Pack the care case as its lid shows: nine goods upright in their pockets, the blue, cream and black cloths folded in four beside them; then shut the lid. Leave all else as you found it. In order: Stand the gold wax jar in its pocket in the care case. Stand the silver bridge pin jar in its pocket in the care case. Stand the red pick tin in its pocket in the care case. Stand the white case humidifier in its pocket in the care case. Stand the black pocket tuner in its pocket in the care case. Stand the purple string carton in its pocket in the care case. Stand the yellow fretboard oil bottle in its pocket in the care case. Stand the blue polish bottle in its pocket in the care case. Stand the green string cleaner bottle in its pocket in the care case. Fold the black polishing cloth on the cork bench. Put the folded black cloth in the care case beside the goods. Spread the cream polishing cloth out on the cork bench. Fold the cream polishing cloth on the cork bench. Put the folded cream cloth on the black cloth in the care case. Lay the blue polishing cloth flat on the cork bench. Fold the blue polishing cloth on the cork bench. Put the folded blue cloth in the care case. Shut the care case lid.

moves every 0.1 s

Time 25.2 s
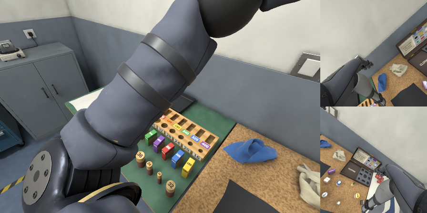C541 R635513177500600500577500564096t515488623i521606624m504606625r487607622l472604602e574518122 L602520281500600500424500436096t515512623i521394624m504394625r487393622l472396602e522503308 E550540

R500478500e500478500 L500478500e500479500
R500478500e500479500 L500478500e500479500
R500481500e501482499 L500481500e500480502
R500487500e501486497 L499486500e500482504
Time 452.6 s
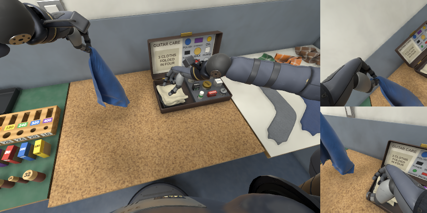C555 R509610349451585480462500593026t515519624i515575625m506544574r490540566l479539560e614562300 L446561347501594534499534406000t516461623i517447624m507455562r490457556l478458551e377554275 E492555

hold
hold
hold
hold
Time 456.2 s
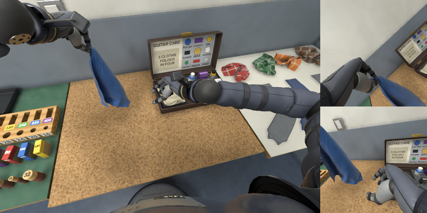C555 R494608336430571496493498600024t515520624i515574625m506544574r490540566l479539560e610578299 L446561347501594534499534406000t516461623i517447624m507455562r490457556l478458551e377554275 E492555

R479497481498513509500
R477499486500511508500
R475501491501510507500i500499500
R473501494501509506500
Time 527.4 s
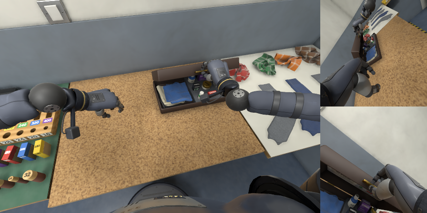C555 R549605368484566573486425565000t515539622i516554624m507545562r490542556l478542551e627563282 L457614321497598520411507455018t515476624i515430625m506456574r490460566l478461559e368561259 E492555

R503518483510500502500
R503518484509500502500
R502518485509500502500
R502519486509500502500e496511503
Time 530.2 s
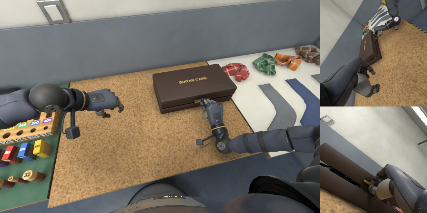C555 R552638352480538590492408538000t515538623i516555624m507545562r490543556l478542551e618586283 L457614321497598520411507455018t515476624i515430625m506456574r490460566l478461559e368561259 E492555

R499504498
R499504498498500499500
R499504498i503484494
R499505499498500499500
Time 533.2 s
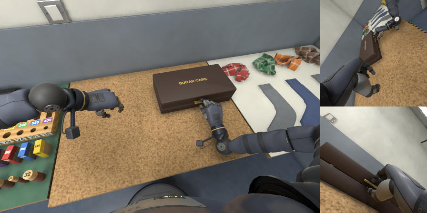C555 R552641352480542589491409541009t515530624i515564625m507543570r490541561l478540556e618586284 L457614321497598521411507455018t515476624i515430625m506456574r490460566l478461559e369561259 E492555

Ri499504501m500500502r500499503l500500502
Rm500500502r500500502
Ri499504501
Rm499500502r500500502l501500501
R500499500499500499500i499504501m499501502
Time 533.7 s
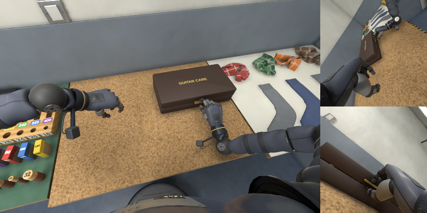C555 R552641351480542588491409541010t515528625i515564625m506543573r490539565l478540559e618586284 L457614321497598521411507455018t515476624i515430625m506456574r490460566l478461559e369561259 E492555

R501497497497500499500i499505501r500501501l500499501
R502495493496500499500m500501501l500499501
R503492488493500498500i500502500
R503488485490500498500i500498500
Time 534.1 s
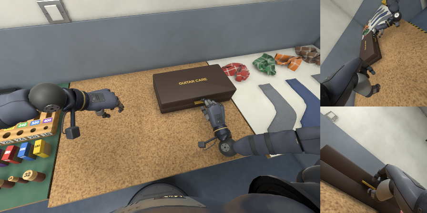C555 R553638348481550585489413549013t515528625i515569626m506544575r490540566l478539560e621582281 L457614321498598521411507455018t515476624i515430625m506456574r490460566l478461559e369561259 E492555

R503485491487500497500i500497500
R501483499485500497500
R499482503484500496500
R499482503484500496500
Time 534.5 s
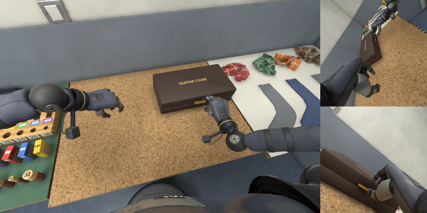C555 R554632346485568572485427566012t515528625i515566626m506544574r490540566l478539560e627572277 L457614321497598521411507455018t515476624i515430625m506456574r490460566l478461559e369561259 E492555

R499482503484500496500
R499482503484500497500
R499484505484500497500
R499487508483500496500
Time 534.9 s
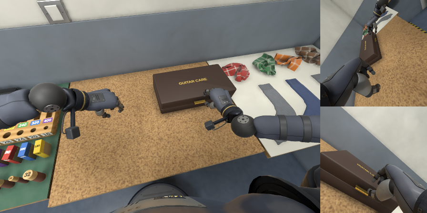C555 R554625348489584554482445582011t515528625i515566626m506544574r490540566l478539560e631564274 L457614321497598521411507455018t515476624i515430625m506456574r490460566l478461559e369561259 E492555

R497492513483500496500
R496496516483500497500e495489515
R496497518484500497500e492490519
R496497518484500496500e490491521
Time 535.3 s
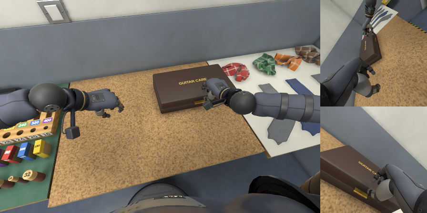C555 R552624354493594532479467592011t515528625i515566626m506544574r490540566l478539560e629559279 L457614321497598521411507455018t515476624i515430625m506456574r490460566l478461559e369561259 E492555

R496498517483500496500e488490523
R496498517484501496500
R497499514487501497500
R498500510490500498500
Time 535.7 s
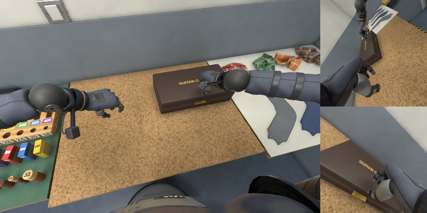C555 R551623359498599512478488597011t515528625i515566626m506544574r490540566l478539560e624555289 L457614321497598521411507455018t515476624i515430625m506456574r490460566l478461559e369561259 E492555

R499500505
hold
hold
hold
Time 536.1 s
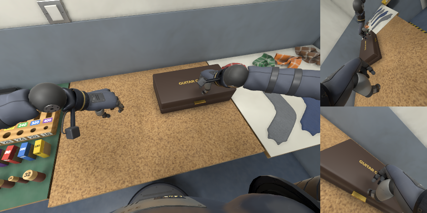C555 R550623360498600509478491597011t515528625i515566626m506544574r490540566l478539560e623555291 L457614321497598521411507455018t515476624i515430625m506456574r490460566l478461559e369561259 E492555

Rt515507500i500507501m500500502r500500501
Rt539523491i501537497m498511532r500500517l501499506
Rt549542476i504560485m497555551r497527548l496508530
Rt535554461i510563473m497599529r492578546l487543544
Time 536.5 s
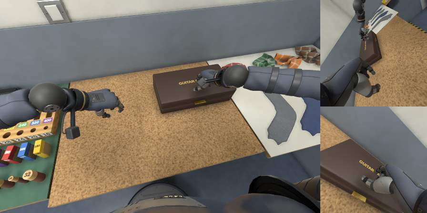C555 R551623360498600509478491597021t562558611i517614619m503573621r488550603l480542580e623555291 L457614321497598521411507455018t515476624i515430625m506456574r490460566l478461559e369561259 E492555

Rt503556456i509541474m500597494r493598515l479576523
Rt493535470i508519484m502557476r496576484l485573495
Rt489516488i503503497m501511492r500525488l494537487
Rt494500502i499492508m500493505r501503497l499512491
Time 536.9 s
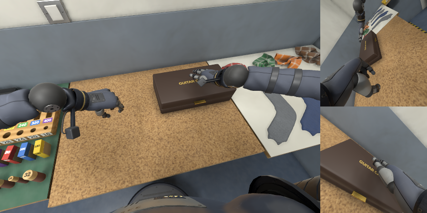C555 R551623360498600509478491597028t560602574i526641600m504648608r483638605l459617591e623555291 L457614321497598521411507455018t515476624i515430625m506456574r490460566l478461559e369561259 E492555

Rt495487510i492462526m499456520r501476514l500496503
Rt489473513i491430527m500413501r504433510l507461514
Rt479460509i494424516m502409465r506409476l516427496
Rt469455496i499444501m503443451r506431452l516431467
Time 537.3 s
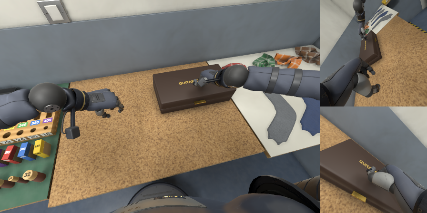C555 R551623360498600509478491597000t547577588i516577629m504561610r487568614l472577604e623555291 L457614321497598521411507455018t515476624i515430625m506456574r490460566l478461559e369561259 E492555

Rt475468493i501472496m502482467r503471453l505461460
Rt486483496i501491498r501496478l505491472
Rt496495498i500497499m500499495r500500492
R500500500499500500500t498498499i500498499l501501496
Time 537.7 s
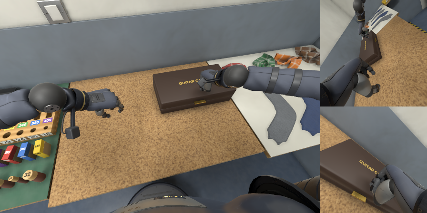C555 R551623360498600509478491597000t523546581i517550625m506544576r490540567l477538561e623555291 L457614321497598521411507455018t515476624i515430625m506456574r490460566l478461559e369561259 E492555

R500502500t498498499l501501498
R499505500i500498500
R499508500i500499500
R499509500
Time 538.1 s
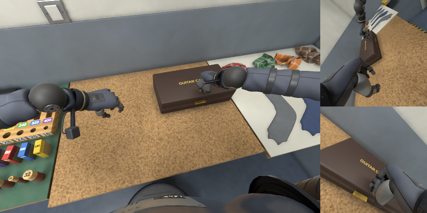C555 R550626360498600508478492597000t521544581i517548625m506543574r490540566l478539560e622555291 L457614321497598521411507455018t515476624i515430625m506456574r490460566l478461559e369561259 E492555

R500509500
R500508500
R500507500
R500505500
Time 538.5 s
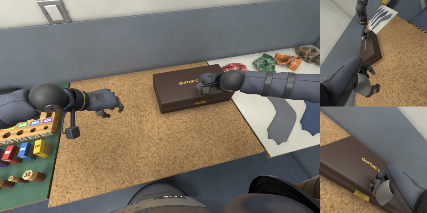C555 R550629360498600508478492597000t521544581i517548624m506543574r490540566l478539560e622557292 L457614321497598521411507455018t515476624i515430625m506456574r490460566l478461559e369561259 E492555

R500504500
R500504499
R500506499
R500507499
R500508499
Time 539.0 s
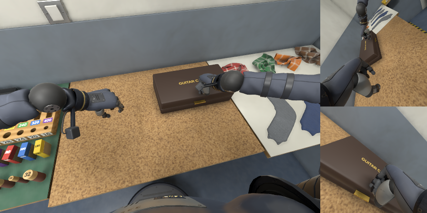C555 R550629361498600509478490597000t521544581i517547624m506543574r490540566l478539560e622557292 L457614321498598521411507455018t515476624i515430625m506456574r490460566l478461559e369561259 E492555

R500510499i500502501
R500511498
R500511498
hold
Ri499504501
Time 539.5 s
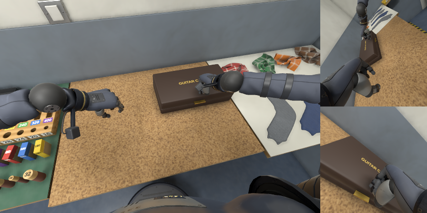C555 R550629362498599510478490597000t521544581i518545624m506543574r490540566l478539560e622558292 L457614321498598521411507455018t515476624i515430625m506456574r490460566l478461559e369561260 E492555

hold
R500511498
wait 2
R500504497
R500496497
R502484495i499505502e504488496
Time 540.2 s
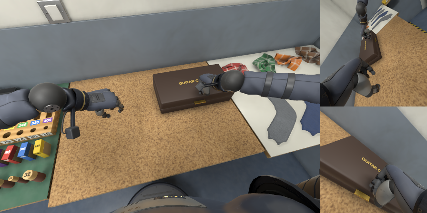C555 R550628360498600508478492597000t521544581i517547624m506543574r490540566l478539560e622557291 L457614321497598520411507455018t515476624i515430625m506456574r490460566l478461559e369561259 E492555

R503472491499500500500e508484491
R505468484498500500500i500502501e510488486
R507470480497500499500i500499500e512490483
R509473479
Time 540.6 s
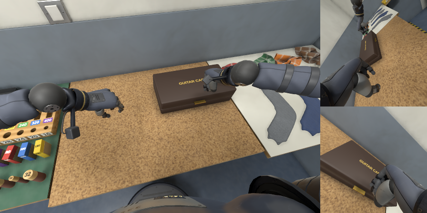C555 R553616353499600506478494597000t521544581i517548625m506543574r490540566l478539560e626552286 L457614321498598521411507455018t515476624i515430625m506456574r490460566l478461559e369561259 E492555

R509477478497499499500
R510481475496500499500
R510483474496500499500
R509487477
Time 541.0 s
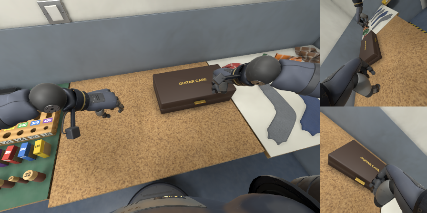C555 R557608343500600501478499598000t521544581i517547624m506543574r490540566l478539560e631550277 L457614321498598521411507455018t515476624i515430625m506456574r490460566l478461559e369561259 E492555

R507491483498500500500
R504496491498500500500
hold
hold
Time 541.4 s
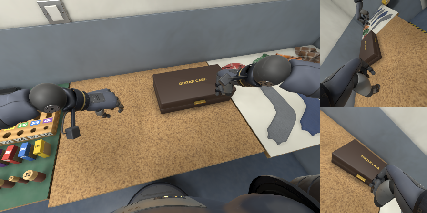C555 R558606339500600500478500598000t521544581i517547624m506543574r490540566l478539560e633550272 L457614321497598521411507455018t515476624i515430625m506456574r490460566l478461559e369561259 E492555

hold
hold
Rt500502505i499508502m500500504r500500501
Rt498492529i499528505m499504521r500498513l500498505
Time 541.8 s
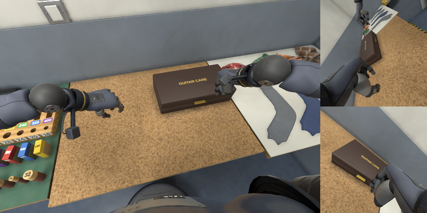C555 R558606339500600500478500598000t521545584i517550625m506543577r490540567l478539560e633550273 L457614321497598521411507455018t515476624i515430625m506456574r490460566l478461559e369561259 E492555

Rt495468543i500544503m498525543r499510539l500500526
Rt494449535i502546499m498548544r497546553l497525546
Rt496456516i502532496m499556528r498564540l493560538
Rt499473500i502518496r499554515l494562515
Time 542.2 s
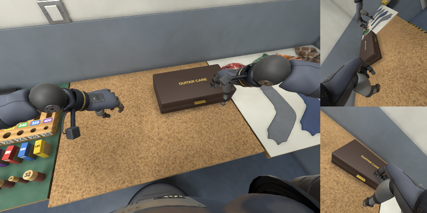C555 R558606339500600500478500598086t515496625i518599626m504595626r488590624l473578610e633550273 L457614321497598521411507455018t515476624i515430625m506456574r490460566l478461559e369561259 E492555

Rt500488497i503510497m500518500r500523501l498537498
Rm500507499r500510498l501513495
hold
Rl500504498
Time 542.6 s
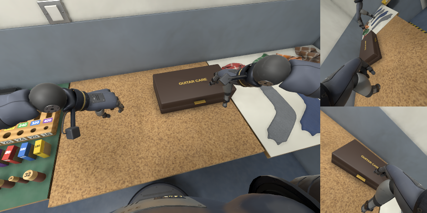C555 R558606339500600500478500598096t515488623i521602626m504606625r487606622l473602604e633550273 L457614321497598521411507455018t515476624i515430625m506456574r490460566l478461559e369561259 E492555

hold
hold
hold
hold
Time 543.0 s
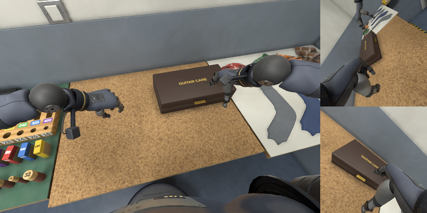C555 R558606339500600500478500598096t515488623i521602626m504606625r487607622l472604602e633550273 L457614321497598521411507455018t515476624i515430625m506456574r490460566l478461559e369561259 E492555

hold
hold
hold
hold
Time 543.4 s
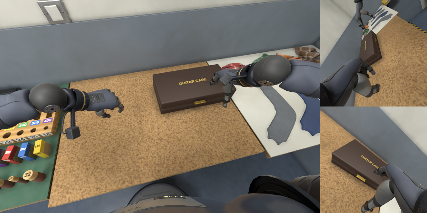C555 R558606339500600500478500598096t515488623i521602626m504606625r487607622l472604602e633550273 L457614321497598521411507455018t515476624i515430625m506456574r490460566l478461559e369561259 E492555

done
